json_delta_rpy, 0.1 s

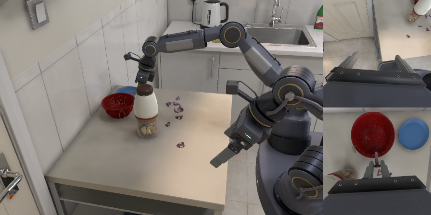R 691 -220 987, 31 3 -95, 8 -100 0, 20. L 310 283 1151, 53 -12 -84, -21 -98 0, 110. Base. Camera 315 846 1610, 21 -82 -53, -97 -23 -3

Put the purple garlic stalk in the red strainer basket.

{"right": {"position": {"x": 15.5, "y": 2.9, "z": -4.8}, "rotation": {"roll": 0.0, "pitch": -1.0, "yaw": 1.2}, "grip": 0.17}}
